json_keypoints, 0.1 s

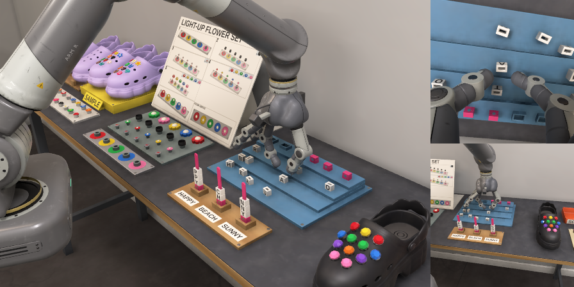R 637 95 60, -1 0 -100, -46 89 0, 24, tips 0 -24 176, 30 124 157, 0 23 178, -30 124 157. Base. Camera 277 -920 666, 18 87 -45, 97 -23 -7
{"arm": {"points": [638.7, 95.2, 179.8, 647.4, 75.7, 59.8, 627.3, 114.4, 59.9], "thumb": [0.0, -24.3, 176.0], "index": [30.3, 124.4, 156.7], "middle": [0.0, 22.7, 178.5], "ring": [-30.3, 124.2, 157.4]}, "base": [0.0, 0.0, 0.000]}

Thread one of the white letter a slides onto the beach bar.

{"arm": {"points": [641.2, 96.1, 176.7, 651.1, 76.7, 56.7, 630.9, 115.7, 56.7], "thumb": [0.0, -24.8, 175.9], "index": [30.3, 124.5, 156.6], "middle": [0.0, 22.8, 178.4], "ring": [-30.3, 124.3, 157.3]}}
